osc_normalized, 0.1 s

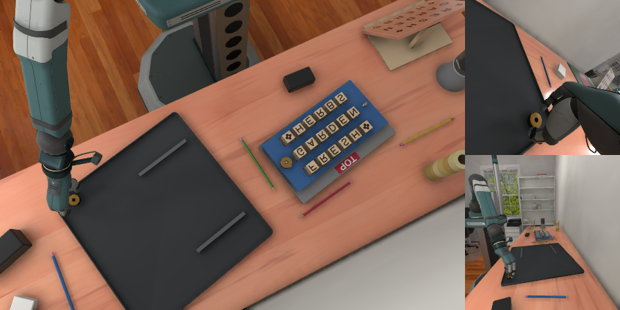R 531 448 779, 5 -4 -100, 68 74 0, 25, tips 15 19 124, 15 74 125, 7 44 74. Base. Camera 208 768 1849, -10 -22 -97, -90 44 0

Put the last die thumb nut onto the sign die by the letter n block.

[0.000, 0.000, -0.016, 0.000, 0.000, 0.000, 0.49, 0.000, 0.000, 0.000, 0.000, 0.000, 0.000, 0.000, 0.000, 0.000, 0.000, 0.000, 0.000]
